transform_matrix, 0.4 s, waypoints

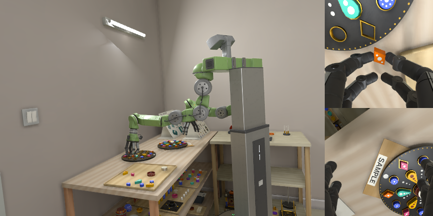R 495 -56 118, 0 0 -100, 0 100 0, 126, tips 18 -74 147, 18 74 147, -18 74 147, -18 -74 147. L 468 563 63, -4 23 -97, -98 -18 0, 15, tips 18 16 147, 18 -15 147, -18 -9 145, -18 11 145. Base. Camera -940 1307 497, 80 -60 -7, -60 -80 -7
right matrix: -1.000 0.000 -0.002 0.495 0.000 1.000 -0.001 -0.056 0.002 -0.001 -1.000 0.118; gripper: 0.126; thumb: 0.018 -0.074 0.147; index: 0.018 0.074 0.147; middle: -0.018 0.074 0.147; ring: -0.018 -0.074 0.147
left matrix: 0.171 -0.984 -0.045 0.468 -0.958 -0.177 0.226 0.563 -0.231 0.004 -0.973 0.063; gripper: 0.015; thumb: 0.018 0.016 0.147; index: 0.018 -0.015 0.147; middle: -0.018 -0.009 0.145; ring: -0.018 0.011 0.145
base: 0.000 0.000 0.000

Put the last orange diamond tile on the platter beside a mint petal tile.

right matrix: -1.000 0.000 0.000 0.495 0.000 1.000 0.001 -0.056 0.000 0.001 -1.000 0.119
left matrix: 0.154 -0.988 -0.032 0.494 -0.961 -0.157 0.227 0.537 -0.229 -0.004 -0.973 0.053; gripper: 0.000; thumb: 0.018 0.008 0.143; index: 0.018 -0.004 0.143; middle: -0.018 -0.004 0.143; ring: -0.018 0.006 0.143
